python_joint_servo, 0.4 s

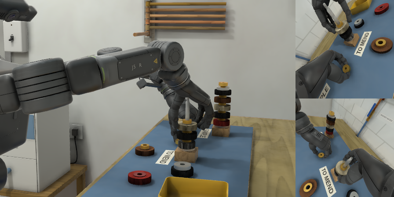R joints 114 7 -90 64 102 -58 25, 595 116 984, -17 21 -96, 78 62 0, 52, tips 15 13 124, 21 80 125, 4 80 126, -12 80 122, -27 81 111. L joints 123 60 -111 102 98 -50 4, 555 245 897, 0 0 -100, -81 59 0, 21, tips 15 -28 124, 24 -65 125, 7 -64 125, -10 -43 56, -22 -42 51. Torso joints 174. Camera 766 -897 1233, -26 95 -18, 96 27 1
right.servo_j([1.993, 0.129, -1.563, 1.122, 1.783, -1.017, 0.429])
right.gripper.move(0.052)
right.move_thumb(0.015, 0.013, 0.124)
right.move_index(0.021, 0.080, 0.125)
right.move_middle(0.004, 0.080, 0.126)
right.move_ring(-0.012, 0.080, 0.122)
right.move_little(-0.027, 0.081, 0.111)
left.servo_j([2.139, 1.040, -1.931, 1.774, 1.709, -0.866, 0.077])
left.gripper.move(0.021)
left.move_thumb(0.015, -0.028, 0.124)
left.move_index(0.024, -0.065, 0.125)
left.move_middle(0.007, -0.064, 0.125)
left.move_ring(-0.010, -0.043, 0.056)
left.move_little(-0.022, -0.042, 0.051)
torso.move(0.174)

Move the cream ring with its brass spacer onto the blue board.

right.servo_j([1.994, 0.128, -1.563, 1.122, 1.783, -1.018, 0.429])
right.gripper.move(0.034)
right.move_thumb(0.016, 0.021, 0.124)
right.move_index(0.021, 0.073, 0.125)
right.move_middle(0.004, 0.076, 0.126)
right.move_ring(-0.012, 0.072, 0.122)
right.move_little(-0.027, 0.074, 0.109)
left.servo_j([2.138, 1.041, -1.932, 1.774, 1.708, -0.865, 0.077])
left.gripper.move(0.006)
left.move_thumb(0.017, -0.044, 0.120)
left.move_index(0.022, -0.054, 0.121)
left.move_middle(0.007, -0.060, 0.124)
left.move_little(-0.021, -0.041, 0.051)
